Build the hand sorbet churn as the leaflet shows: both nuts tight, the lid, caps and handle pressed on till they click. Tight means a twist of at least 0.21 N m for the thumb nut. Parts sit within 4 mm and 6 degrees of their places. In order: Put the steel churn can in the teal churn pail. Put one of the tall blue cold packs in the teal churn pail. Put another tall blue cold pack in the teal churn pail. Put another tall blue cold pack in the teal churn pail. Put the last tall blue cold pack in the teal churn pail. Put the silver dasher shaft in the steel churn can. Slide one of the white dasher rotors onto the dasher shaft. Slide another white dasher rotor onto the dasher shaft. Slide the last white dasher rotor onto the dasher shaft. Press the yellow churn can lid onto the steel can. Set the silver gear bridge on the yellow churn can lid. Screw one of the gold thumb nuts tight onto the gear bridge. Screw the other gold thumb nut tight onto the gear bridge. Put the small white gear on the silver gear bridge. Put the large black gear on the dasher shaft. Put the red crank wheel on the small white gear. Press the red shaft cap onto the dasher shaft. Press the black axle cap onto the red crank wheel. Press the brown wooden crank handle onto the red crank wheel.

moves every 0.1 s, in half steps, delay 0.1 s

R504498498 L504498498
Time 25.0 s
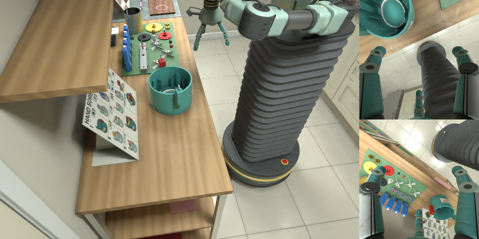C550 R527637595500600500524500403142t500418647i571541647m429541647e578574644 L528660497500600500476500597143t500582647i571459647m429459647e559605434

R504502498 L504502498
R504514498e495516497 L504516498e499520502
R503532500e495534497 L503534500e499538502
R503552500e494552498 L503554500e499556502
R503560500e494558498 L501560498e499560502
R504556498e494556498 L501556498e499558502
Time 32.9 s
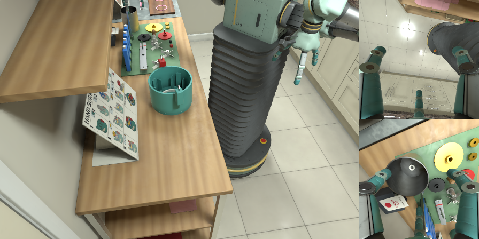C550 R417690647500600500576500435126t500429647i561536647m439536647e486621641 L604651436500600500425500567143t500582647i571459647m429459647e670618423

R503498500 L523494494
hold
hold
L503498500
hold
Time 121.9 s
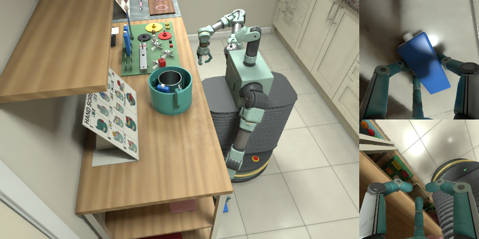C550 R534797645500600500554500416030t500477633i520511632m480511633e596726675 L560946438501600500599499513048t500550646i518484642m485484642e569818440

L502478501e506480460
L498468499500500503500t500466492i499520495m502522494e510474448
L497458500500500503500t500464490i498521494m503523492e519466435
L498442499
L498428499
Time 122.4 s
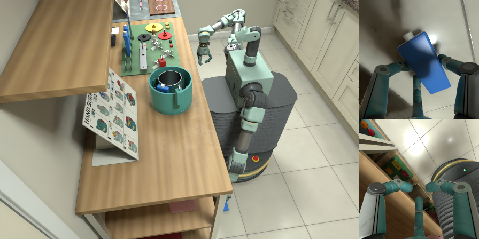C550 R534797644500600500554500416030t500477633i520511632m480511633e596726675 L560940438500600500599500513048t500550646i518485642m485485642e571813432

L498414499i499521494m502524492
L497408500
L499404502
L500408500t500463490i500522494m501525493
L503414500
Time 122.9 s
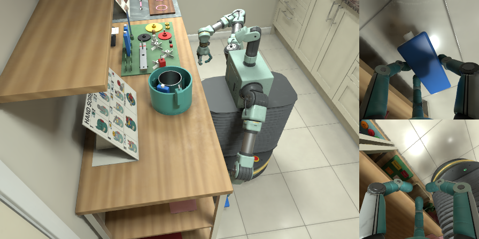C550 R534797644500600500554500416030t500477633i520511632m480511633e596726675 L560920438499600500599501513048t500550646i518485642m485485642e575798412

L502424501e530454457
L502440501e539470469
L500456500e539482479
hold
hold
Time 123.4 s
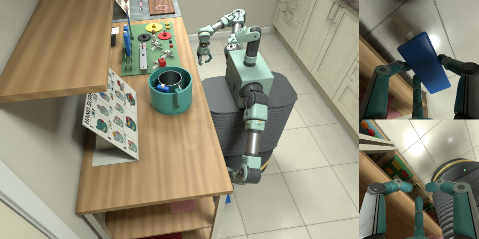C550 R534797644500600500554500416030t500477633i520511632m480511633e596726675 L560908438499600500599501513048t500550646i518485642m485485642e582791405

Lt500464490i500521495m500524493
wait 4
R502496501 L500494500
R502490501e500492500 L500488500t500465490i501521495m500523494e500490500
R501482498e500484500 L501482498e500484500
R501474498e497476500 L501474498e500476500
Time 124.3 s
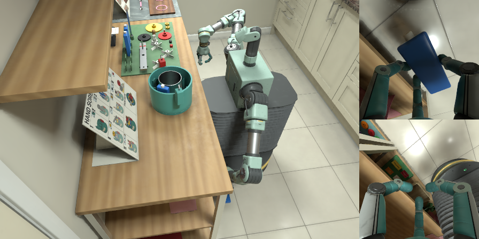C550 R534797645500600500554500416030t500477633i520511632m480511633e596725675 L560907438499600500599501513048t500551646i518485643m485485642e582789405

R501468498e497468500 L500468500e500470500
R502460501e499460502 L500458500e500460500
R502452501e500452500 L500450500e500452500
R502444501e500450500 L502444501e501446498
R501438498e500446500 L502438501e501442496
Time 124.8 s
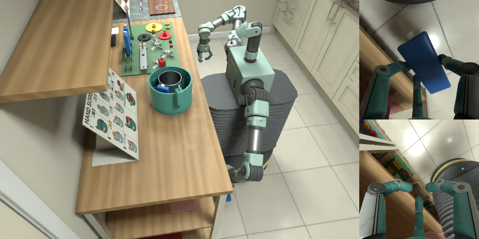C550 R534790644500600500554500416030t500477633i520511632m480511633e596718675 L560900438499600500599501513048t500551646i519485643m485485642e582783405

R501436498e500446500 L500436500e501440496
R501438498e500444500 L500438500e500442497
R502440501e500446500 L500440500m499523494e500444497
R502446501e500448500 L500446500e498448499
R502448501e500450500 L500448500e500450500
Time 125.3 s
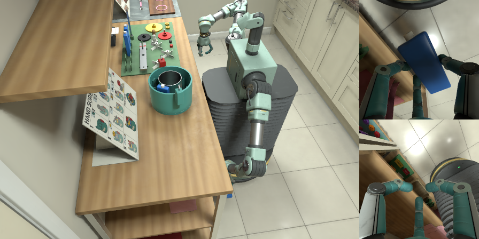C550 R534775644500600500554500416030t500477633i520511632m480511633e596704675 L560886438499600500599501513048t500551646i519485643m485485642e583768404

R501448498e497450500 L500448500e500448500
R501448498e497450500 L502448501e499448502
R501446498e497448500 L500446500e500446500
R503446500e500448500 L500444500e500446500
R502446501e500446500 L500444500e500446500
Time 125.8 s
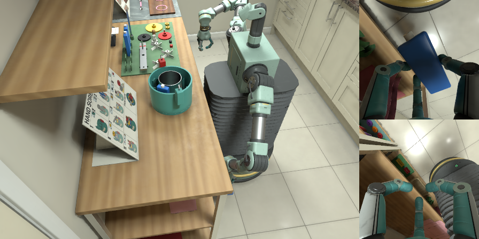C550 R534764644500600500554500416030t500477633i520511632m480511633e596693675 L560875438499600500599501513048t500551646i519485643m485485642e583757404

R502444501e500446500 L503442500e498444499
R500446500e497446500 L503446500e500446500
R501442498e500446500 L500444500e498446499
R501448498e497450500 L500448500e500450500
R503450500e500452500 L500448500e500450500
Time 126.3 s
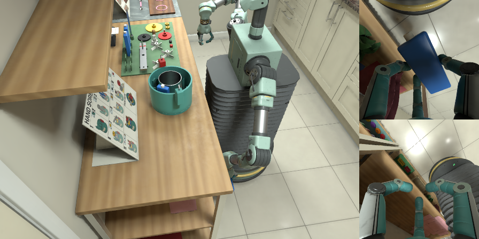C550 R534753644500600500554500416030t500477633i520511632m480511633e596681675 L560863438499600500599501513048t500551646i519485643m485485642e582746404

R503448500e500450500 L500446500i502520496m498522495e500448500
R502446501e500448500 L500446500e500448500
R502446501e500448500 L500446500e498448499
R502450501e499452502 L503448500e500450500
R501446498e499450502 L502446501e498448499
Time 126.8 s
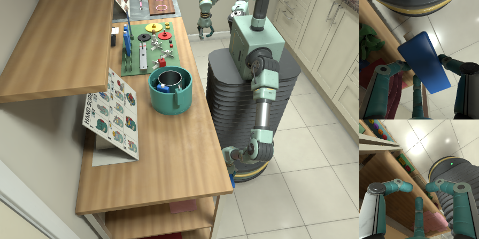C550 R534743644500600500554500416030t500477633i520511632m480511633e596672675 L560853438499600500599501513048t500551646i519485643m484485642e583737404

R501446498e497450500 L502446501e500448500
R501448498e497448500 L500448500e499450502
R503448500e500448500 L501448498e500448500
R503448500e500448500 L501448498e500450500
R503448500e500450500 L500446500e498448499
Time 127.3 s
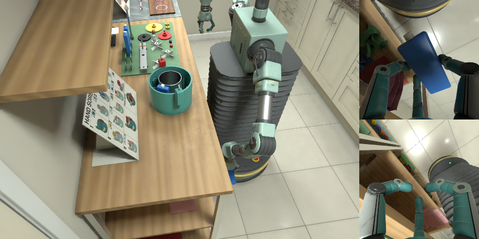C550 R534731644500600500554500416030t500477633i520511632m480511633e596659675 L560841438499600500599501513048t500551646i519485643m484485642e583723404

R502448501e500450500 L500446500e498448499
R502446501e499450502 L500446500e498448499
R502446501e499450502 L503448500e500448500
R503446500e499448502 L502446501e500448500
R503448500e497448500 L502448501e500448500
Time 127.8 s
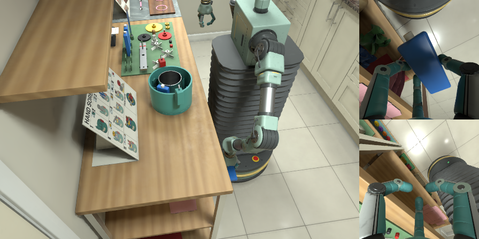C550 R534719644500600500554500416030t500477633i520511632m480511633e596648675 L560830438499600500599501513048t500551646i519485643m484485642e582712404

R501448498e497448500 L500448500e500448500
R501448498e497450500 L501446498e500448500
R501444498e499448502 L501444498e501446498
R503446500e500448500 L502444501e500446500
R502448501e500448500 L502446501e499448502
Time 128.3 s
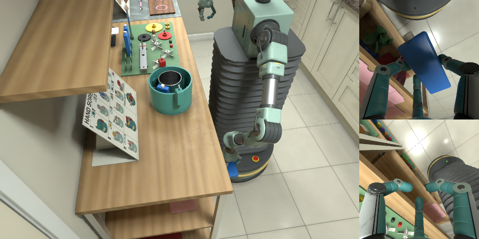C550 R534709644500600500554500416030t500477633i520511632m480511633e596639675 L560820437499600500599501513048t500551646i519485643m484485642e583703404

R502452501e497448500 L502450501e498450503
R502456501e496450502 L501456498e497454505
R503464500e497458500 L500464500e497462505
R503472500e497470500 L502472501e499472502
R503480500e499482502 L503480500e500482500
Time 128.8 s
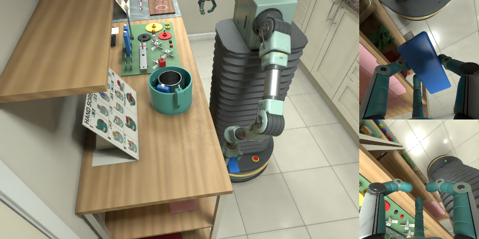C550 R534699644500600500554500416030t500477633i520511632m480511633e596627675 L560810438499600500599501513048t500551646i519485643m484485642e582692405

hold
hold
hold
hold
L500494500
hold
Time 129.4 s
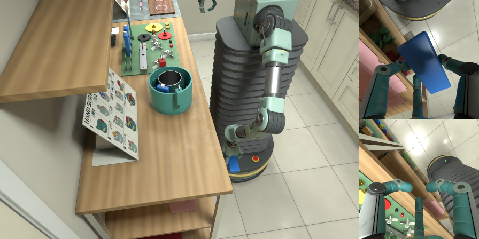C550 R534698644500600500554500416030t500477633i520511632m480511633e596626675 L560808438499600500599501513048t500551646i519485643m484485642e582691405

Lt500466490i502519496m497522495
B500502507
B501505519
B502509534
B503513548
B503516560
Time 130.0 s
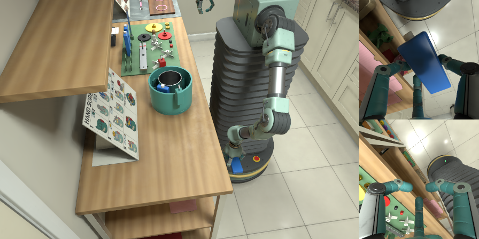C550 R527698638500600500559500420030t500477633i520511632m480511633e584626672 L566808433499600500598501519048t500551646i519485643m484485642e593691401

B504518569
B504520575
B504521578
B503521578
B503519574
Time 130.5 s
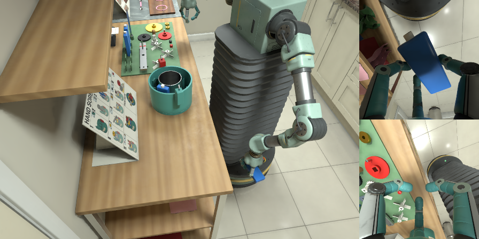C550 R505698611500600500576500435030t500477633i520511632m480511633e556626659 L589808420499600500591501541048t500551646i519485643m484485642e620691396

B503517567
B503515557
B502512545
B502508530
R500498503 B501504515
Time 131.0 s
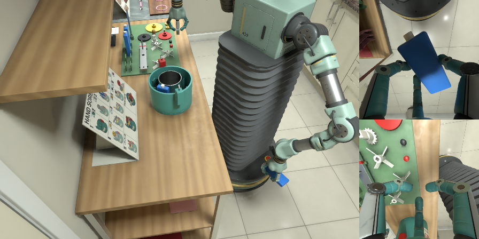C550 R491697579500600500589500455030t500477633i520511632m480511633e528626637 L617808413499600500579501561048t500551646i519486643m484485642e653691397

hold
hold
hold
hold
hold
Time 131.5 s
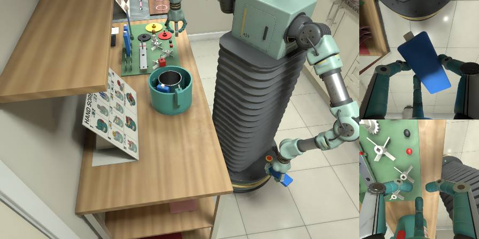C550 R490697578500600500590500456030t500477633i520511632m480511633e527626636 L618808414499600500578501562048t500551646i519486643m484485642e654691397

L498488499499498504500e528500512
L495476497500494507500e557504530
L493464493499492512500e583506549
L494458488498490513500e586506558
L494454484497490515500e580502556
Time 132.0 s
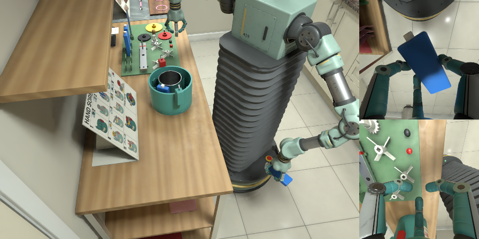C550 R490697577500600500590500456030t500477633i520511632m480511633e527626636 L617804413495600500576504565048t500551646i519485643m484485642e666692404

L494454481497490515500e565496546
L489442478497488518500e555480526
L484424474497482525500
L480404469497478532500
L477396467498476535500
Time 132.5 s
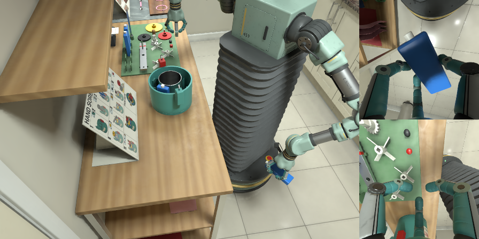C550 R490697577500600500590500456030t500477633i520511632m480511633e526626636 L614792408481598496568516572048t500551646i519486643m484485642e679685409

L476394468499476536500e547426492
L476394468501476537500e551436507
L477396470504478537500e556448525
L479396468505478538500e555458536
L477394467505478538500e552466544
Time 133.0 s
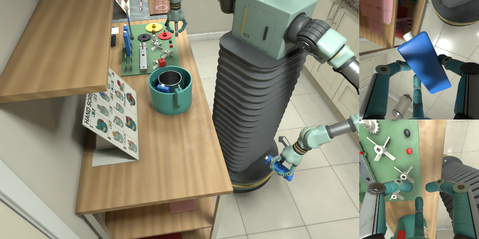C550 R490697577500600500590500456030t500477633i520511632m480511633e527626636 L609771401459591491550530581048t500551646i519486643m484485642e687674410

L478394465505478538500e549474549
L475398470505480538500
L470404477506480536500
L462408488506482536500e525496537
L455410498509482536500e522512542
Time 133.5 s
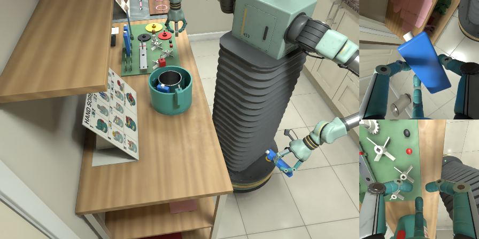C550 R490697577500600500590500456030t500477633i520511632m480511633e527626636 L603749395437577487527537589048t500551645i518486643m484486642e697667418

L451410504511484537500e517520541
L447408507512484538500e510524534
L445408508511484540500e505526531
L445408508513486541500e502530528
L445408508514488539500e497536525
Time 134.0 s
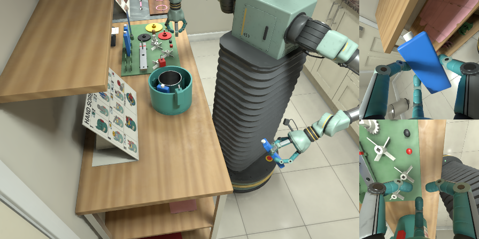C550 R490697577500600500590500456030t500477633i520511632m480511633e527626636 L590727395419556482503534594048t500551645i518486643m484486642e700672428

L445408508514488539500e491542523
L445410508515490538500e487550522
L447412509515490538500e482552519
L451422510515494535500e476554517
L454434509513494531500e472556515
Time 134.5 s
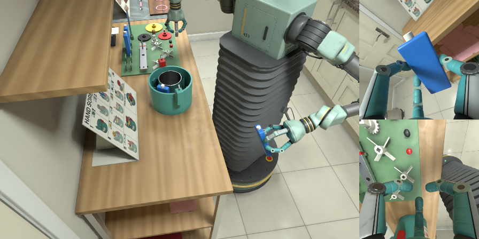C550 R490697577500600500590500456030t500477633i520511632m480511633e527626636 L578707396408533480487521597048t500551645i518486643m484486642e697682432

L451456514510496524500e459570517
L439474521507498517500e441590522
L421490530507498515500e416612526
L403494537506498516500e392622532
L390496542507498517500e374620536
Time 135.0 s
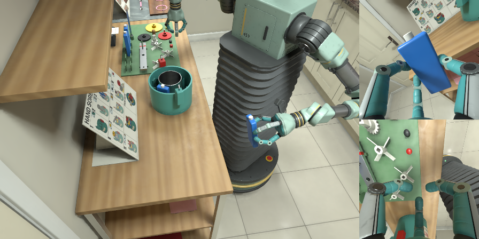C550 R490697577500600500590500456030t500477633i520511632m480511633e527626636 L564700400404519479481512597048t500551645i518486643m484486642e683703437

L385494546507500517500e365610542
L383494545507500517500e361594544
L383496545509500519500t500466491i504519496m498521495e362580550
L386496544509500519500e359568565
L391496543510500517500e366554570
